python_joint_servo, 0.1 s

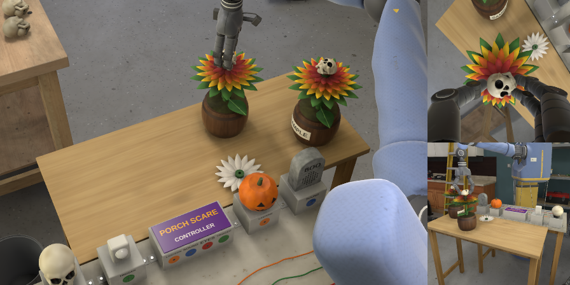R joints 117 66 -127 70 -81 14 -11, 740 -804 299, 1 0 -100, -23 97 0, 50, tips 0 -34 176, 15 40 178, -15 37 178. Torso joints 828. Base. Camera 99 415 1499, 32 -57 -76, -86 -51 2
arm.servo_j([2.044, 1.147, -2.224, 1.222, -1.422, 0.243, -0.196])
arm.gripper.move(0.050)
arm.move_thumb(0.000, -0.034, 0.176)
arm.move_index(0.015, 0.040, 0.178)
arm.move_middle(-0.015, 0.037, 0.178)
torso.move(0.828)
base.move(0.000, 0.000, 0.000)

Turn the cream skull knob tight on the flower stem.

arm.servo_j([2.005, 1.158, -2.157, 1.215, -1.449, 0.214, 0.229])
arm.gripper.move(0.035)
arm.move_thumb(0.000, -0.029, 0.175)
arm.move_index(0.015, 0.033, 0.176)
arm.move_middle(-0.015, 0.030, 0.176)
